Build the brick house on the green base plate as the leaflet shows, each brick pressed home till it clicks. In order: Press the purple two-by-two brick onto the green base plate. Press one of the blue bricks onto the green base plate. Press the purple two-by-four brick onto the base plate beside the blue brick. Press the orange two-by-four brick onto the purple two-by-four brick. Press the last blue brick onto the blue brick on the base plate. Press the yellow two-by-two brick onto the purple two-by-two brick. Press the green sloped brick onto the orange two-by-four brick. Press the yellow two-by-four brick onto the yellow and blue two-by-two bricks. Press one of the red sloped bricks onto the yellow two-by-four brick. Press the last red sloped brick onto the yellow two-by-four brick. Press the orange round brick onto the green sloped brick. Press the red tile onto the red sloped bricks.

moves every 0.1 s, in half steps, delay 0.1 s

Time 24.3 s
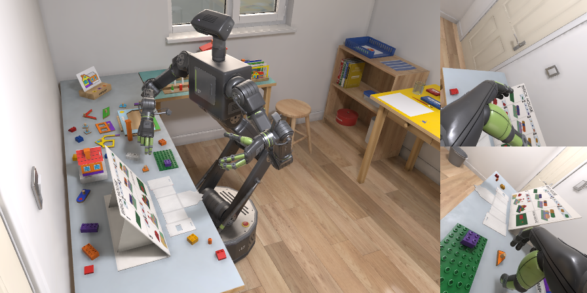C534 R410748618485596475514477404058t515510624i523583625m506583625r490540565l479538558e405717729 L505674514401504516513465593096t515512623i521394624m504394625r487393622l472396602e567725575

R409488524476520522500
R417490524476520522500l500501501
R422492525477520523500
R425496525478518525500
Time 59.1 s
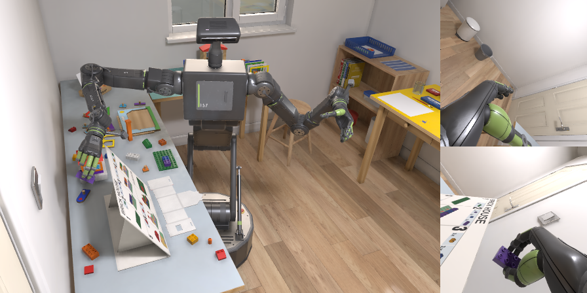C534 R383701506466580450533461414027t515524624i524566625m507565625r490542556l478542551e362654619 L613674559428504431434465566096t515512623i521394624m504394625r487393622l472396602e602725645

R511484478
R503494493502502499500
hold
hold
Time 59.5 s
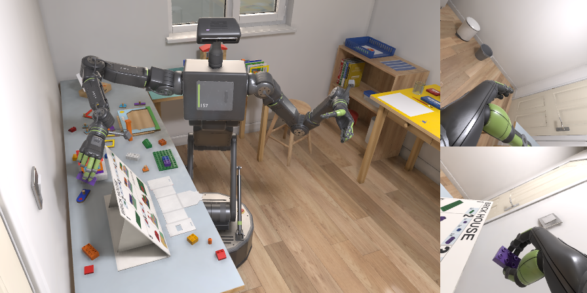C534 R386698500464581454531463412027t515524624i524566625m507565625r490542556l478542551e366645611 L613674559428504431434465566096t515512623i521394624m504394625r487393622l472396602e602725645

R498498501
B500501499
R500498500 B501503495
B502506488
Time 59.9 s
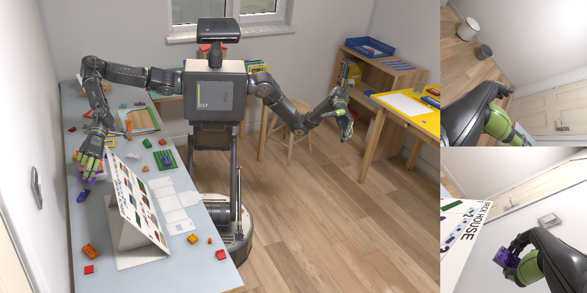C534 R386698501464581454530463412027t515524624i524566625m507565625r490542556l478542551e366645612 L613674558428504431434465566096t515512623i521394624m504394625r487393622l472396602e603725645

B503510482
B504513476
B506516471
B507519465
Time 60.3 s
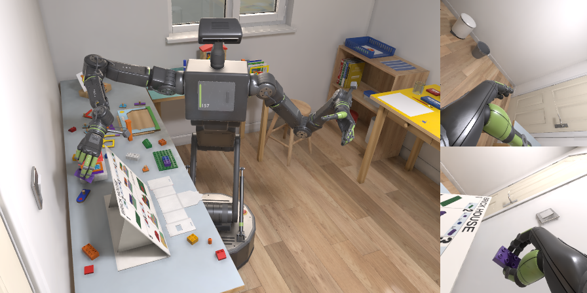C534 R382698505462581455526463411027t515524624i524566625m507565625r490542556l478542551e368645616 L612674552425505434437465569096t515512623i521394624m504394625r487393622l472396602e606725639

B507522459
B508524454
B510527449
B511530444
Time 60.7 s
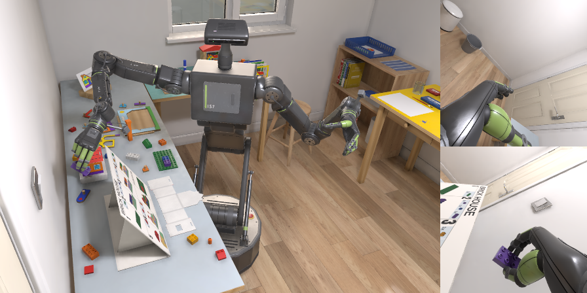C534 R375698518456581461514463408027t515524624i524566625m507565625r490542556l478542551e378645632 L609674533416504445447465577096t515512623i521394624m504394625r487393622l472396602e616725616

B512533439
B513535435
B514537431
B515538429
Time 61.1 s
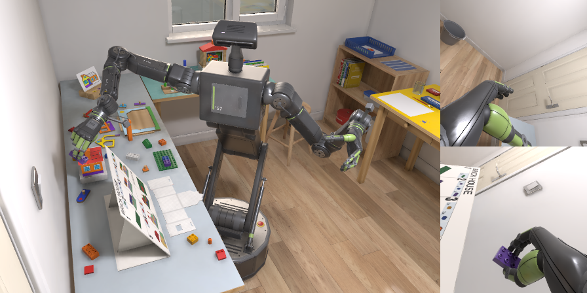C534 R368698537450581470496463407027t515524624i524566625m507565625r490542556l478542551e392645649 L600674508408504462463465586096t515512623i521394624m504394625r487393622l472396602e623725588

B516541424
B516542422
B517543419
B517544417
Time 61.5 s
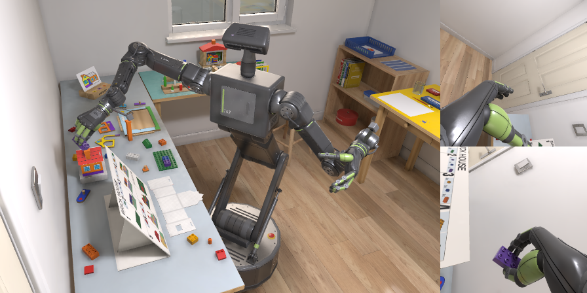C534 R364698561444581482475463410027t515524624i524566625m507565625r490542556l478542551e414645664 L584674480401504484483465592096t515512623i521394624m504394625r487393622l472396602e624725552

B518545416
B518545415
B518545415
B518546414
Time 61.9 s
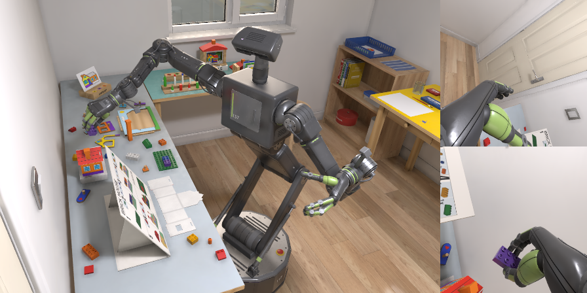C534 R366698584442581495456463418027t515524624i524566625m507565625r490542556l478542551e433645674 L562674457400504506504465593096t515512623i521394624m504394625r487393622l472396602e619725523

B518546413
B518545414
B518545415
B517544418
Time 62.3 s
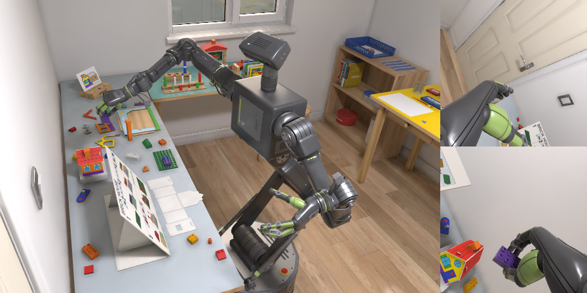C534 R374698611442581510436463432027t515524624i524566625m507565625r490542556l478542551e463645680 L531674437405504532528465589096t515512623i521394624m504394625r487393622l472396602e603725486

B517543419
B517542421
B516541424
B515539427
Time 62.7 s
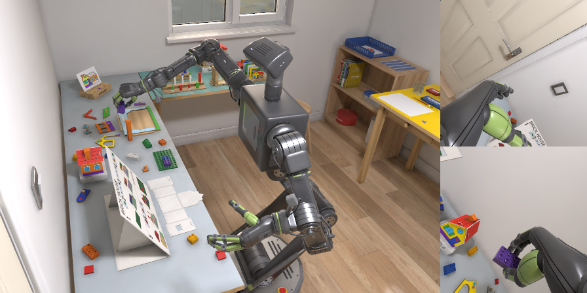C534 R390698635447581525421463452027t515524624i524566625m507565625r490542556l478542551e497645677 L494674425417504556551465578096t515512623i521394624m504394625r487393622l472396602e573725451

B514537430
B513535435
B512533439
B511530443
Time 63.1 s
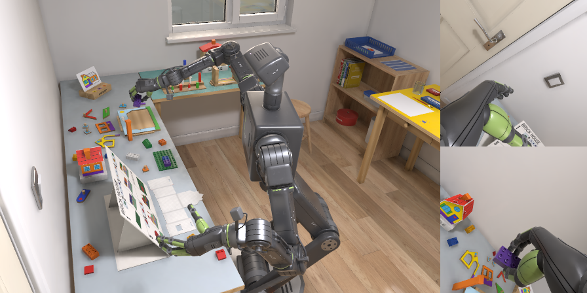C534 R406698650454581535412463469027t515524624i524566625m507565625r490542556l478542551e519645669 L464674423431504572566465566096t515512623i521394624m504394625r487393622l472396602e548725432

B510528448
B509526452
B508523458
B507519463
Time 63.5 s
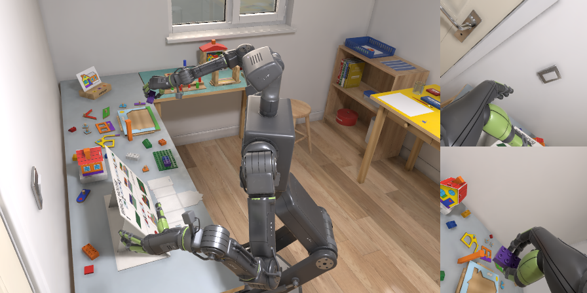C534 R420698659460581542409463483027t515524624i524566625m507565625r490542556l478542551e533645661 L442674426442504582576464555096t515512623i521394624m504394625r487393622l472396602e528725423

B506517469
B505514475
B503510481
B502507486
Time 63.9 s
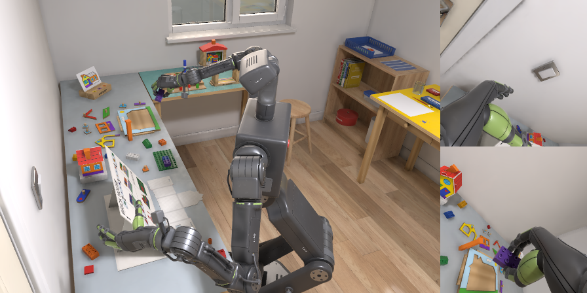C534 R427698663463581545407463490027t515524624i524566625m507565625r490542556l478542551e539645657 L431674429449504586580464549096t515512623i521394624m504394625r487393622l472396602e518725419

B501504493
hold
hold
hold
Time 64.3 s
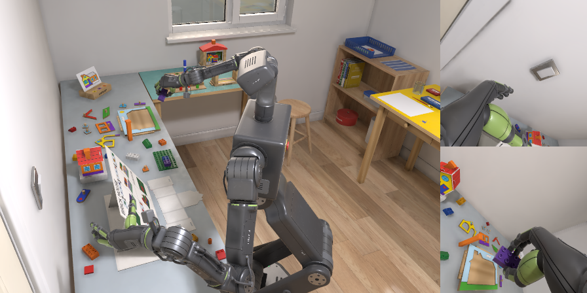C534 R430698664464581546407463493027t515524624i524566625m507565625r490542556l478542551e542645655 L428674430451504587581465547096t515512623i521394624m504394625r487393622l472396602e514725418

Re503516505
Re508530509
Re507540510
Re508538509
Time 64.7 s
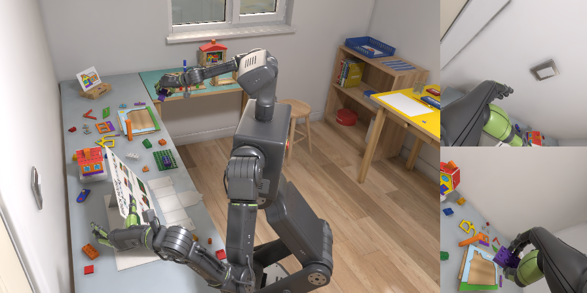C534 R430698664464581546407463493027t515524624i524566625m507565625r490542556l478542551e543650657 L428674430451504587581465547096t515512623i521394624m504394625r487393622l472396602e514725418

Re505532507
Re505534507
Re503530505
Re502526503
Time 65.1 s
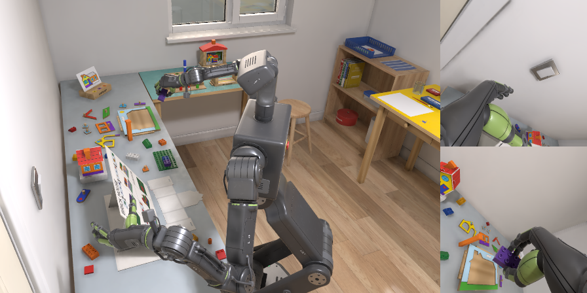C534 R430698664464581546407463493027t515524624i524566625m507565625r490542556l478542551e544656658 L428674430451504587581465547096t515512623i521394624m504394625r487393622l472396602e514725418

Re502526503
hold
Re501514502
R500498500
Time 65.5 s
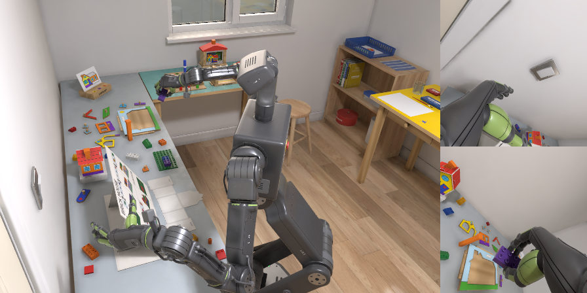C534 R430698665464581546407463493027t515524624i524566625m507565625r490542556l478542551e544661658 L428674430451504587581465547096t515512623i521394624m504394625r487393622l472396602e514725418

hold
hold
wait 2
R504498502
R510498510500502500500
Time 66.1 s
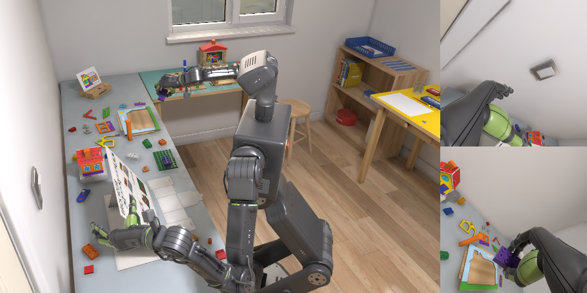C534 R430698665464581546407463493027t515524624i524566625m507565625r490542556l478542551e545662658 L428674430451504587581465547096t515512623i521394624m504394625r487393622l472396602e514725418

R519500523500504500500
R531502537499506498500
R541504549499508498500
R552508557499508498500
